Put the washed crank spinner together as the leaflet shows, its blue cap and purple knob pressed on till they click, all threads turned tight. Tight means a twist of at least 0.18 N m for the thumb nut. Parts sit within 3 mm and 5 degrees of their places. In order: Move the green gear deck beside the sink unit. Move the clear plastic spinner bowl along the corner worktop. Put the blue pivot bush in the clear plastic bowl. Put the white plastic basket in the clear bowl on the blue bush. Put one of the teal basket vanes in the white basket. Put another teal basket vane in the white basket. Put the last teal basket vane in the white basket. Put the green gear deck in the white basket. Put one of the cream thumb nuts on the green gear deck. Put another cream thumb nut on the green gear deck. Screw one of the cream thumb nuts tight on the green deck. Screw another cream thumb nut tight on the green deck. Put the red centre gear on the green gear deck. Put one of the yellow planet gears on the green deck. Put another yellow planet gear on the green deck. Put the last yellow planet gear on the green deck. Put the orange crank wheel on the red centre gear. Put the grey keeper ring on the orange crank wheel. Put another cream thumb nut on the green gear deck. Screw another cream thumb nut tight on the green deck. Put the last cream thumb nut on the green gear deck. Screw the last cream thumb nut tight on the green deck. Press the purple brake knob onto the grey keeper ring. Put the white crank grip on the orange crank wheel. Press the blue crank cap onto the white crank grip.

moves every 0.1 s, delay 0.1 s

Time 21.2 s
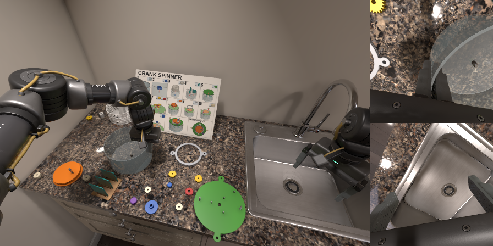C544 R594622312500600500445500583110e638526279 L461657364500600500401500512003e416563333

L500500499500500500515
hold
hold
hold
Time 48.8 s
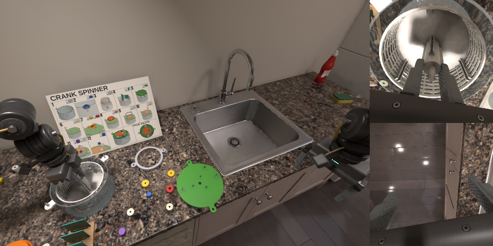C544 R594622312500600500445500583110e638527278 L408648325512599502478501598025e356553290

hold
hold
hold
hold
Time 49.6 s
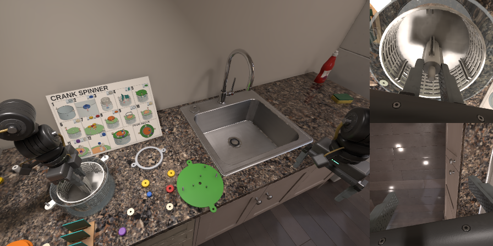C544 R594622312500600500445500583110e638527279 L409648325512599502478501598025e356553290

hold
hold
L499504499
L499507499
L500505500
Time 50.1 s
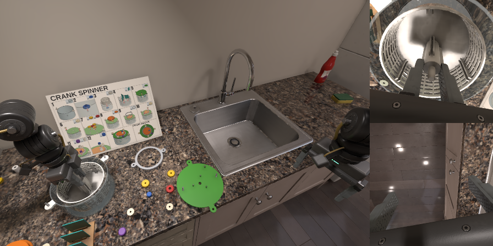C544 R594622312500600500445500583110e638527279 L408649325512599502478500598025e356553290

L500502500500500500511
hold
hold
hold
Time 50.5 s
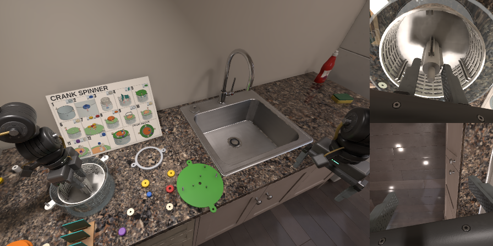C544 R594622312500600500445500583110e638527279 L408650325512599502478500598036e356554290

L500498500
L500488500
L503477500500500500484
L517472500500503501500
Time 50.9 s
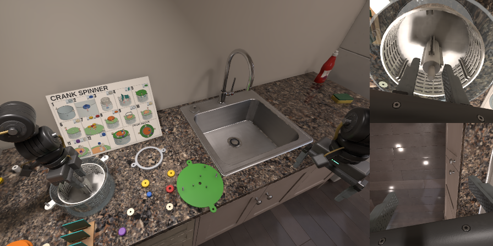C544 R594622312500600500445500583110e638527278 L408648325513599502478500598036e356553289

L533472501500508502500e518480525
L548481502500511503500e534480542
L557491503499513503500e545484550
L561496503499514503500e554488552
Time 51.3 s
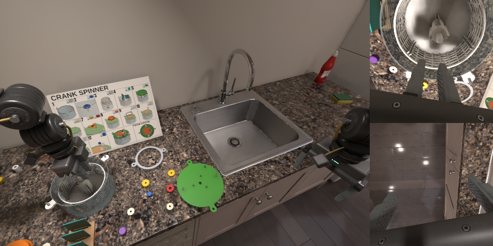C544 R594622312500600500445500583110e639527279 L421638325510599502487499599020e363546299

L560497502500513503500e560489548
L559496501500513503500
L558496501500514503500
L559496502500514503500
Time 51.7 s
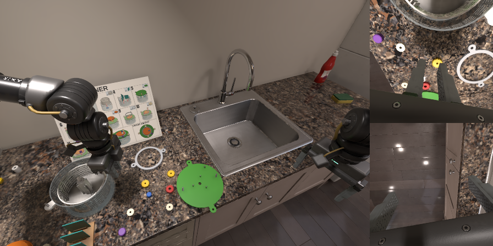C544 R594622312500600500445500583110e638527278 L446636326505600500507500600020e387542319

L556496503501512503500
L546497502501510502500
L533498501501508501500e538494508
L516499500
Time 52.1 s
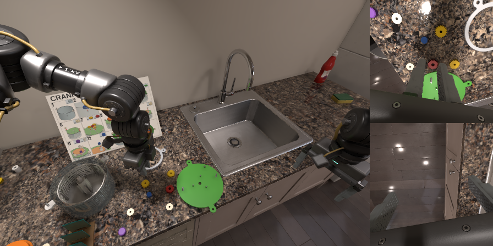C544 R594622312500600500445500583110e638527279 L468635328501600500525500597020e413540330

L504499500500501500500
hold
hold
hold
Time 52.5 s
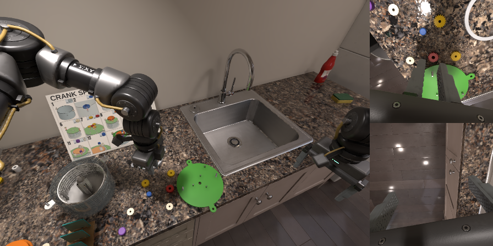C544 R594621312500600500445500583110e638527279 L473634328500600500528500596020e419538332

hold
hold
L500500500
hold
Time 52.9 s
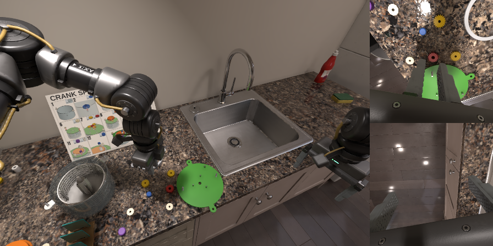C544 R594622312500600500445500583110e638527278 L473634328500600500528500596020e418538331

hold
hold
B500500501
B500500507
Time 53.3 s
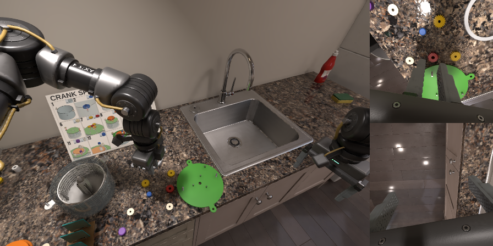C544 R594622312500600500445500583110e638527278 L473634328500600500528500596020e419538331

B500500519
L498500500 B500500533
R497499501 B500500545
B500500556
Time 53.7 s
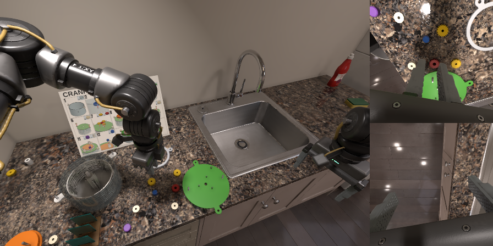C544 R594622312500600500445500583110e639527276 L473634328500600500528500596020e420538333

B500500565
R499500500 L498500500 B500500570
B500500573
B500500575
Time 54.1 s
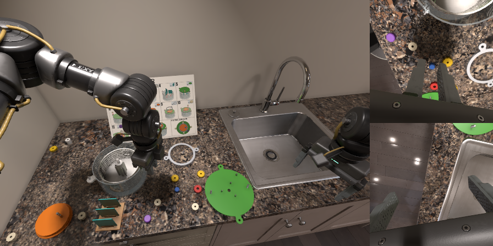C544 R594622312500600500445500583110e640527274 L472634328500600500528500596020e421538333

R499499500 B500500573
B500500569
B500500563
B500500553
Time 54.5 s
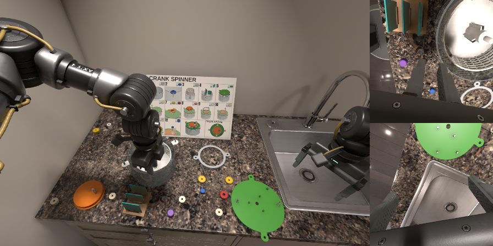C544 R594621312500600500445500583110e640527275 L473634328500600500528500596020e421538333

R501500499 L501499499 B500500541
L502499499 B500500530
B500500517
R502500498 L503500500
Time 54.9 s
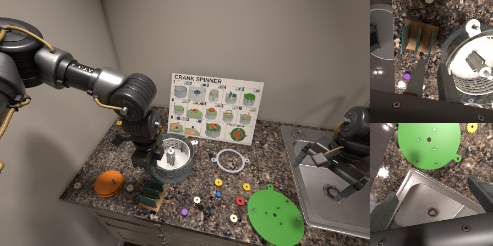C544 R594621313500600500445500583110e639527278 L473634328500600500528500596020e419538332

L502500500
R502500499
hold
hold
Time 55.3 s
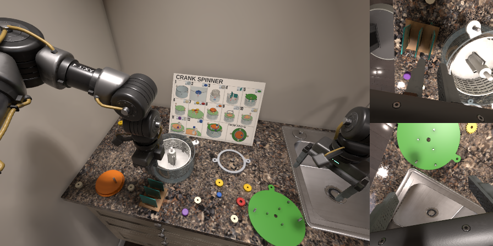C544 R594622312500600500445500583110e638527279 L473634328500600500528500596020e418538331

hold
L499512500
L499524500
L498530500
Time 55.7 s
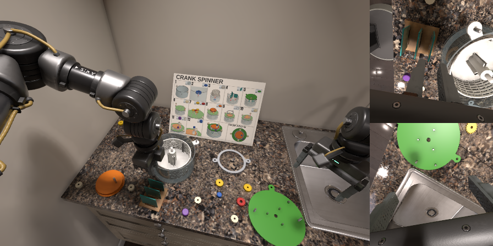C544 R594621312500600500445500583110e638527279 L473637328500600500528500596020e419539332

L498528500
L498518499
hold
hold
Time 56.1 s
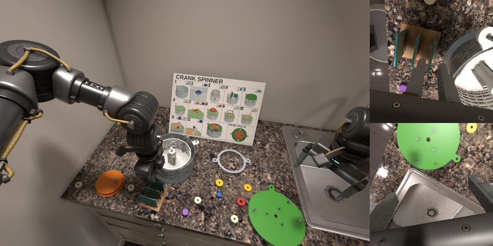C544 R594621312500600500445500583110e638527278 L472647328500600500528500596020e419548333

hold
hold
hold
L500510501
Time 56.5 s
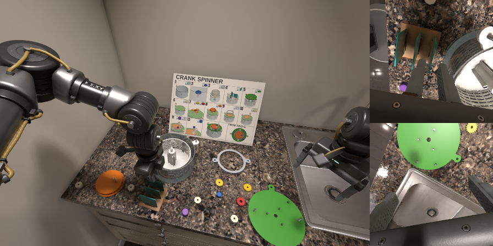C544 R594621312500600500445500583110e638527278 L472647328500600500528500596020e419548333

L501519500
L501523499
L501522500500501500500
L500519500e504511501
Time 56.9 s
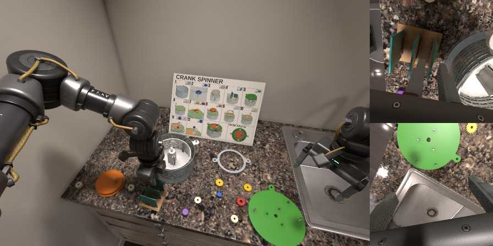C544 R594621312500600500445500583110e638527278 L472654328500600500528500596020e420553334

L500514500e503508501
L500507500
hold
hold
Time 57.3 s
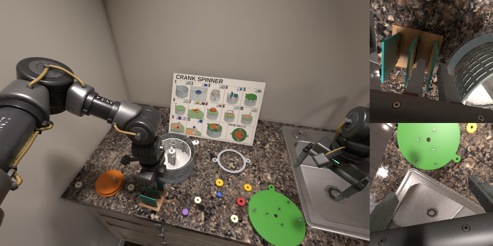C544 R594621312500600500445500583110e638527278 L473659328500600500529500596020e421558334

L500500500500500500480
hold
hold
hold
hold
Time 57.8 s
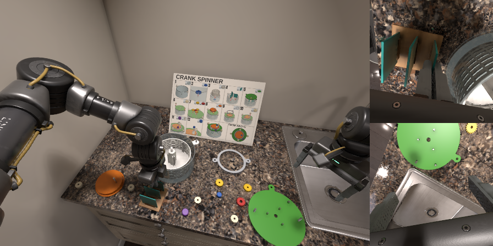C544 R594621312500600500445500583110e638527278 L473659328500600500529500596002e421558334

hold
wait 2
L500488500
L500475500
L500460500
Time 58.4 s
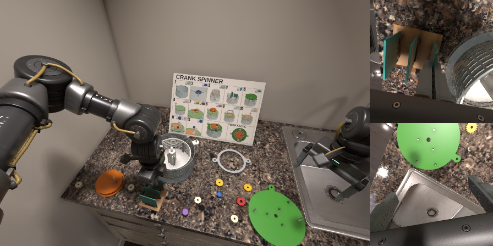C544 R594621312500600500445500583110e638527278 L473656328500600500529500596002e421556334

L500449502
L500444510500498500500e493456493
L502449521500496500500e496459492
L504463537500494500500e501472494
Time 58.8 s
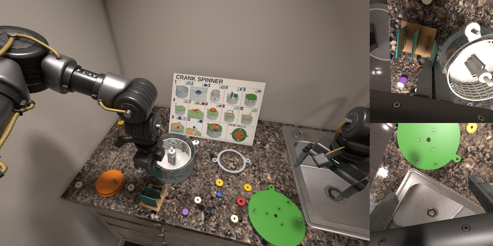C544 R594621312500600500445500583110e638527279 L473635331500600500527500596002e418542332

L505481550500492500500
L506495557500490500500
L505503555500491500500
L503513536501494500500
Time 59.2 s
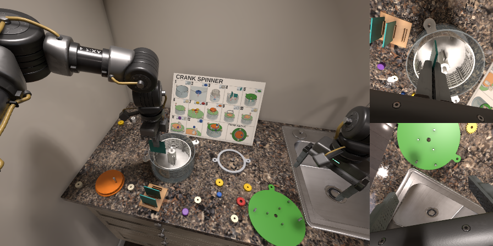C544 R594621312500600500445500583110e638527278 L475627352500600499515501599002e421535331

L501520517501497500500
L500516504
hold
hold
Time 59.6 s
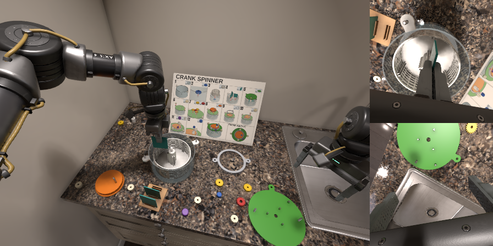C544 R594621312500600500445500583110e638527278 L475633359500600500511500599002e425540333

hold
L500503500
L499506499
L499508499
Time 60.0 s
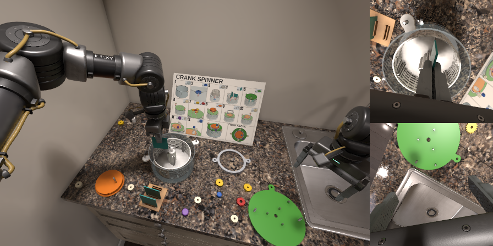C544 R594621312500600500445500583110e638527278 L475634359500600500512500599002e425540333

L499508500
L500507500
L501506499
L501506499
